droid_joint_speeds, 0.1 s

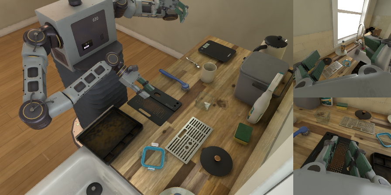R joints 65 41 -82 136 -164 82 88, 502 -8 116, 79 24 -56, 17 -97 -17, 33. L joints 55 59 -19 132 -101 52 39, 517 122 477, 67 -73 -14, -66 -67 33, 112. Torso joints 365. Camera 979 -555 876, -44 50 -74, 76 65 -1

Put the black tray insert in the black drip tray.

[0.30, -0.32, -0.37, -0.16, -0.04, 0.26, 0.35, 0.70, 0.01, 0.00, 0.00, 0.00, 0.00, 0.01, 0.00, 0.00, -0.002]
